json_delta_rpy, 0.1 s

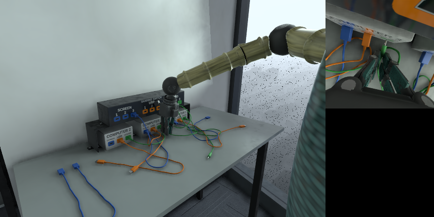R 846 -144 29, 16 3 -99, 14 -99 -1, 10. Camera 79 353 430, 81 -50 -30, -53 -85 -2

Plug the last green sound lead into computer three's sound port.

{"arm": {"position": {"x": -1.0, "y": -0.3, "z": 1.2}, "grip": 0.00}}
